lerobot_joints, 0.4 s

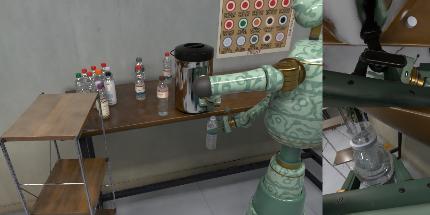R joints 29 4 -84 68 -46 -37 -73, 426 139 974, 74 60 -32, 63 -78 0, 56. L joints 86 50 -118 117 -150 39 41, 443 143 1101, 44 -43 -79, -68 -73 1, 27. Torso joints 553. Base. Camera -330 1273 1839, 63 -62 -47, -71 -70 -3
{"right_j1.pos": 29.5, "right_j2.pos": 3.6, "right_j3.pos": -84.4, "right_j4.pos": 68.1, "right_j5.pos": -46.0, "right_j6.pos": -36.6, "right_j7.pos": -73.2, "right_grip.pos": 51, "left_j1.pos": 85.9, "left_j2.pos": 50.0, "left_j3.pos": -117.7, "left_j4.pos": 116.7, "left_j5.pos": -150.1, "left_j6.pos": 38.8, "left_j7.pos": 41.1, "left_grip.pos": 25, "t1.pos": 552.9, "forward.pos": 0.0, "left.pos": 0.0, "turn_left.pos": 0.0}

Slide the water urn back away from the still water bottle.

{"right_j1.pos": 29.4, "right_j2.pos": 3.8, "right_j3.pos": -84.4, "right_j4.pos": 68.3, "right_j5.pos": -46.2, "right_j6.pos": -36.7, "right_j7.pos": -73.1, "right_grip.pos": 49, "left_j1.pos": 85.7, "left_j2.pos": 49.1, "left_j3.pos": -117.6, "left_j4.pos": 116.6, "left_j5.pos": -151.3, "left_j6.pos": 39.4, "left_j7.pos": 42.3, "left_grip.pos": 10, "t1.pos": 553.8, "forward.pos": 0.0, "left.pos": -0.1, "turn_left.pos": 0.0}
